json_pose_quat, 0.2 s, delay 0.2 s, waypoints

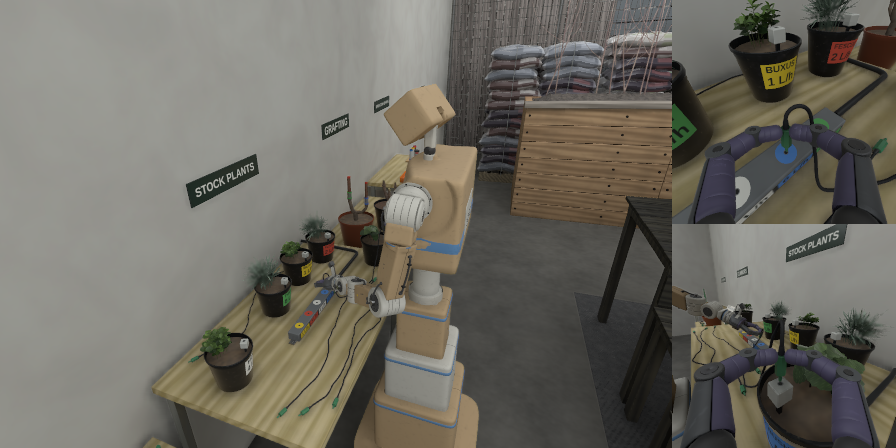R 270 -374 198, 61 79 6, 79 -61 1, 6, tips 0 -14 130, 0 8 131. L 432 -2 93, 72 -56 -41, -61 -79 0, 6, tips 0 14 131, 0 -9 131. Base. Camera -200 1212 983, 38 -83 -42, -92 -39 -5
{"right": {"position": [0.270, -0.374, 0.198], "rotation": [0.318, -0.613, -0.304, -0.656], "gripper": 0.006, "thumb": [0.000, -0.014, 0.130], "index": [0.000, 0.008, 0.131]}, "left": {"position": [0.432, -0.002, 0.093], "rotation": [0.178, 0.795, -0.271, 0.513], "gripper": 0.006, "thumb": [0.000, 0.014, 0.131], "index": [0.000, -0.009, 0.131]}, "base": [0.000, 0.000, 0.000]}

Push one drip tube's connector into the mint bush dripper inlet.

{"right": {"position": [0.270, -0.374, 0.190], "rotation": [0.318, -0.614, -0.304, -0.655], "gripper": 0.000, "thumb": [0.000, -0.006, 0.125], "index": [0.000, -0.004, 0.124]}, "left": {"position": [0.431, -0.001, 0.094], "rotation": [0.174, 0.798, -0.274, 0.508], "gripper": 0.000, "thumb": [0.000, 0.005, 0.126], "index": [0.000, 0.003, 0.124]}}
